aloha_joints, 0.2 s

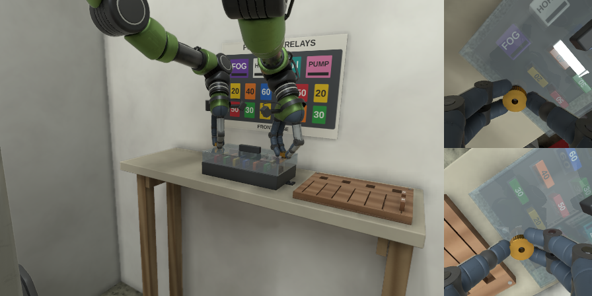R joints -17 31 47 -26 -103 -46, 590 -113 938, 3 5 -100, 46 89 6, 13, tips 0 -15 144, 12 15 146, -12 17 146. L joints -8 31 47 27 -102 48, 591 105 938, 6 4 -100, -76 -64 -7, 13, tips 0 15 144, 12 -15 146, -12 -16 146. Torso joints 834. Base. Camera -151 -390 1118, 82 53 -22, 55 -84 1
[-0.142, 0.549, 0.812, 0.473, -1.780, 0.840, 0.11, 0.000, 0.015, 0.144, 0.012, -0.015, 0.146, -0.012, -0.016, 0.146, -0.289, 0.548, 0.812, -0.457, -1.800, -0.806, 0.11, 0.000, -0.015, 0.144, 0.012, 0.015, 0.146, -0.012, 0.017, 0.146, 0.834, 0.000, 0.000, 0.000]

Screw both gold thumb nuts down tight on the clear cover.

[-0.182, 0.640, 0.651, 0.222, -1.885, 0.364, 0.00, 0.000, -0.004, 0.135, 0.012, 0.001, 0.140, -0.012, 0.000, 0.140, -0.242, 0.633, 0.667, -0.195, -1.901, -0.326, 0.00, 0.000, 0.001, 0.137, 0.012, 0.000, 0.140, -0.012, -0.001, 0.139, 0.834, 0.000, 0.000, 0.000]
